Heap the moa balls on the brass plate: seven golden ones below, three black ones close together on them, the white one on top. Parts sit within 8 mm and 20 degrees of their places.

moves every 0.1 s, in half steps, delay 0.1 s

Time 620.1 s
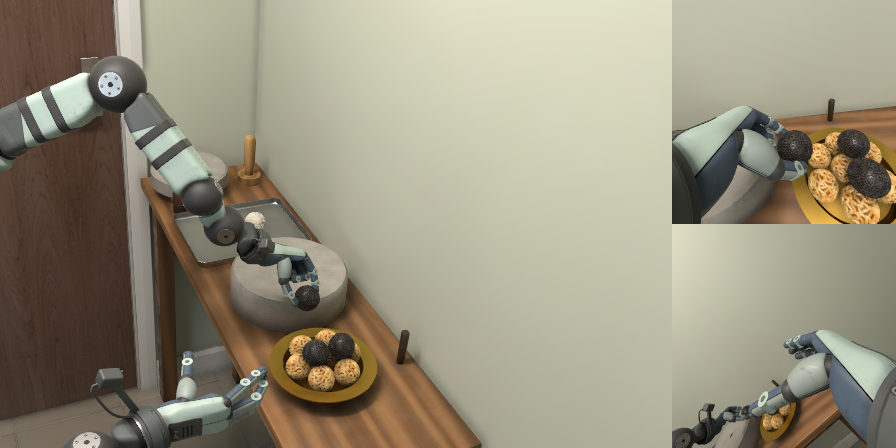C532 R477672434523495597597504477081t513490603i518589604m503590605r489590602e401632365 L507712523543581460433500426028t511490604i512435606m505463556r492465550e422624540

L526522457
L515520475498504499500
L505512489t502494500i501506499
hold
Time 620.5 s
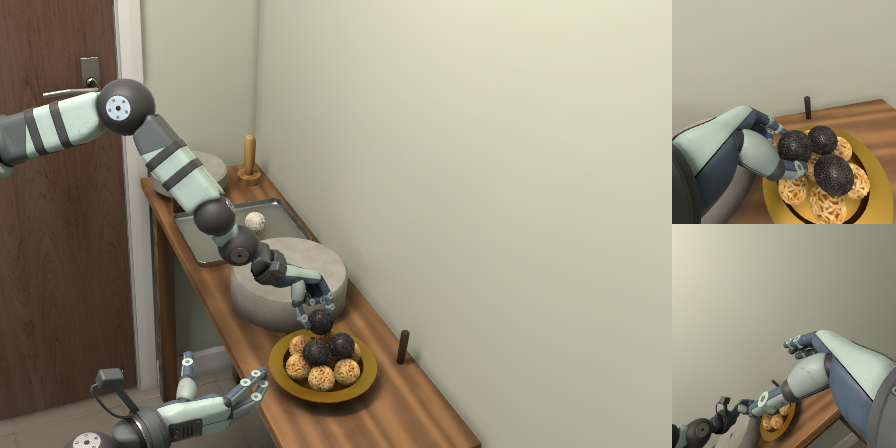C532 R477672434523495597597504477081t513490603i518589604m503590605r489590602e401632365 L511717517541581458429499430028t511490604i513435606m505463556r492465550e425630536

hold
hold
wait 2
L499496504
hold
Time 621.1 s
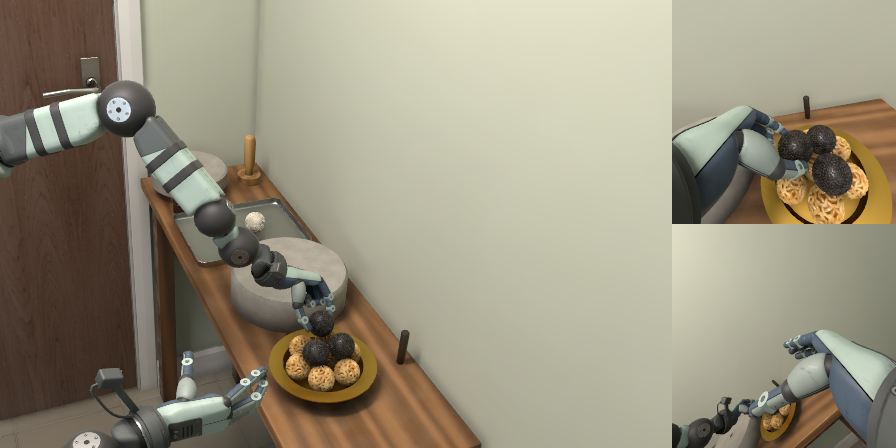C532 R477672434523495597597504477081t513490603i518589604m503590605r489590602e401632365 L511717517541581458429499429028t512490605i513436605m505463556r492465550e425630537

hold
L497498503
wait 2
L496512501501500498500
L493524502
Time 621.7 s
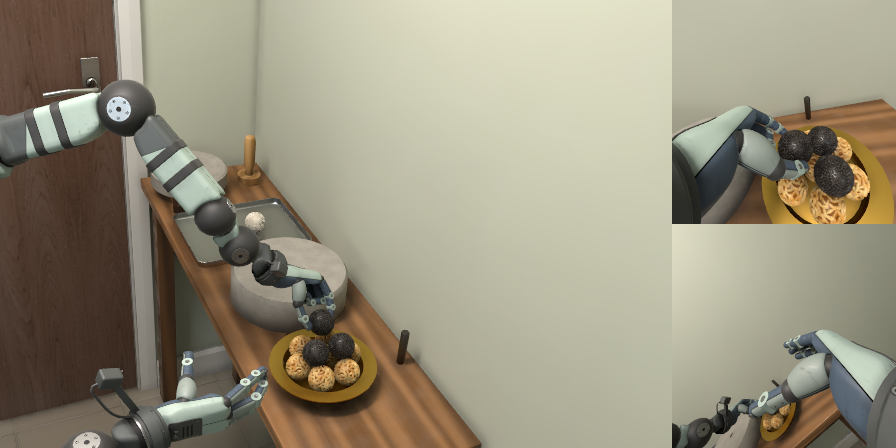C532 R477672434523495597597504477081t513490603i518589604m503590605r489590602e401632365 L511716517541581458429499429028t512490605i513436605m505463556r492465550e426630537

L493526502501500498500
L498520501
L498514501
L498506501
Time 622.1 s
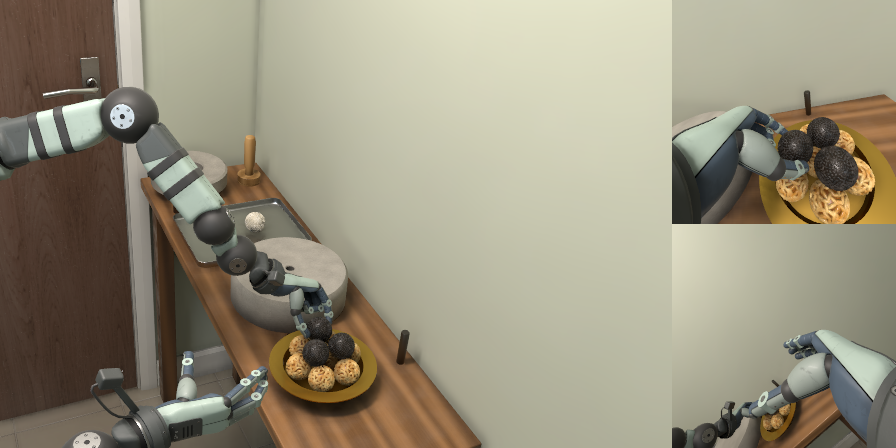C532 R477672434523495597597504477081t513490603i518589604m503590605r489590602e401632365 L511722517542581458429500429028t513490605i513436605m505463556r492465550e427633536

L498502501
hold
hold
hold
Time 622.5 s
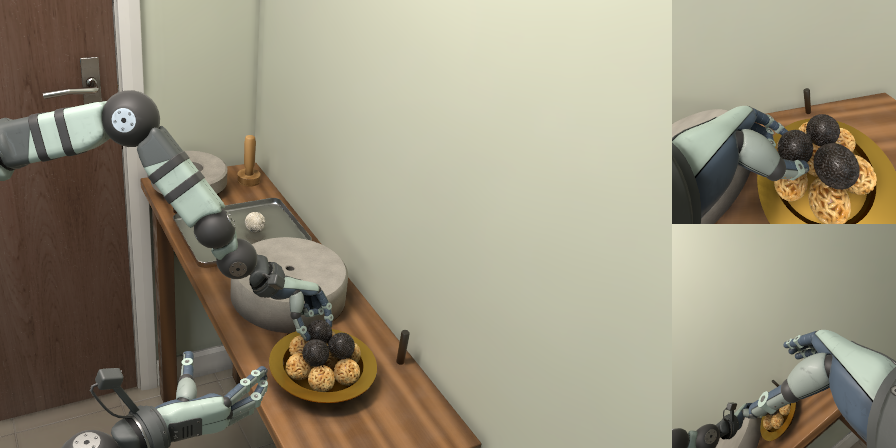C532 R477672434523495597597504477081t513490603i518589604m503590605r489590602e401632365 L511722517542581458429500429028t513490605i513436605m505463556r492465550e427634536

L498500501t500497500i500503500
Lt500499500i500501500
L498502501t500501500i500499500
hold
L498502501t500501500i500499500
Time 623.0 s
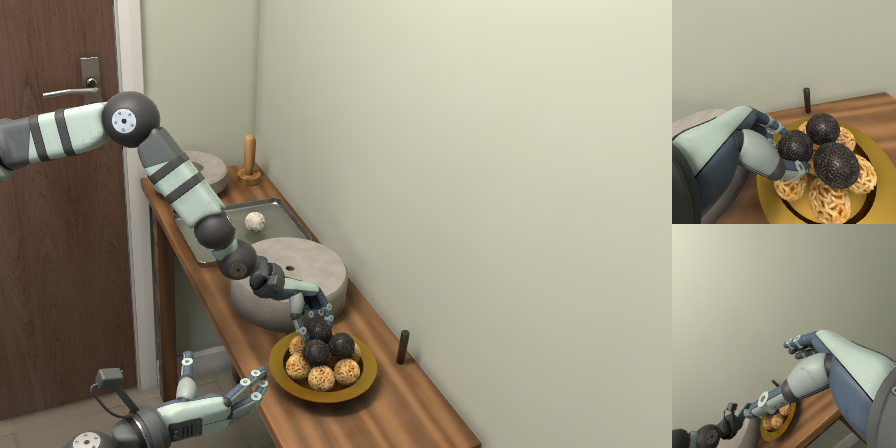C532 R477672434523495597597504477081t513490603i518589604m503590605r489590602e401632365 L511723517542581458429500429030t512491605i513434606m505463556r492465550e427634536

Lt500501500i500498500
L497498503t500505500i500495500
L497494503t500509500i500490500m500500503r500501503
L492484506t500507500m500500505r500501504
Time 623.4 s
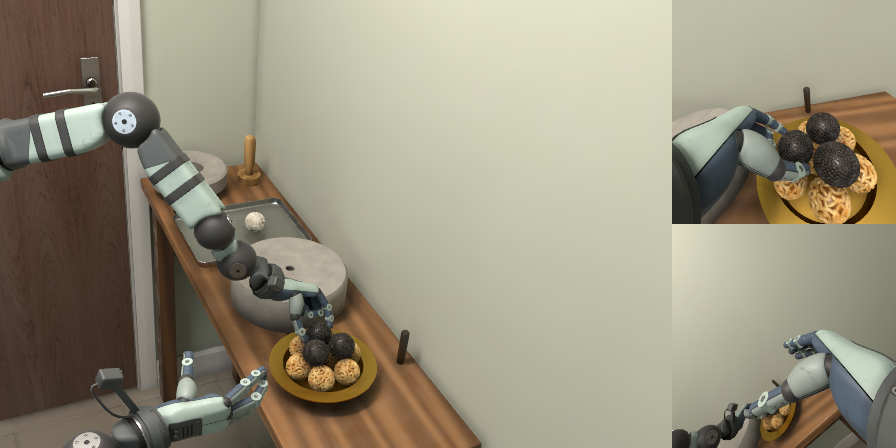C532 R477672434523495597597504477081t513490603i518589604m503590605r489590602e401632365 L510723517542581458429500429040t512498605i513427606m505463557r492466551e427634536

L487472511t500503500m500500505r500501504
L481460524500498500500t500499500m500500504r500500503
L474454541
L464458565500494500500
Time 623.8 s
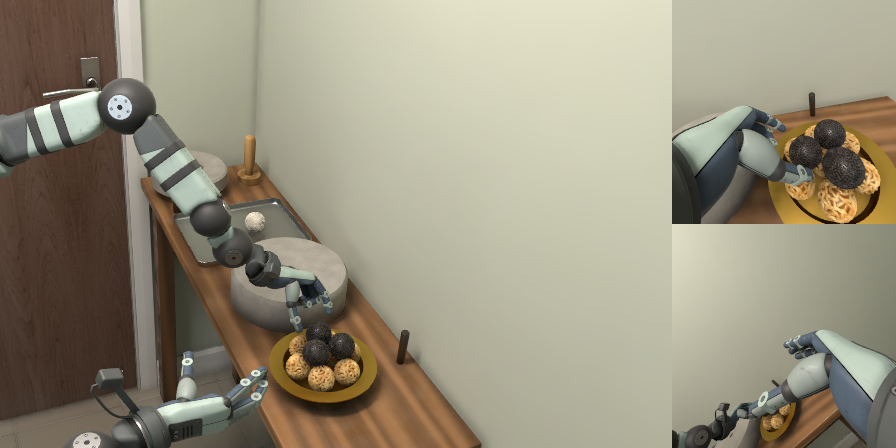C532 R477672434523495597597504478081t513490603i518589604m503590605r489590602e401632365 L507716522542581459430500429042t512498605i513424606m505463562r492466555e424627540

L455468587500490500500
L454480601500486500500
L452488605500486500500
L452496605500484500500
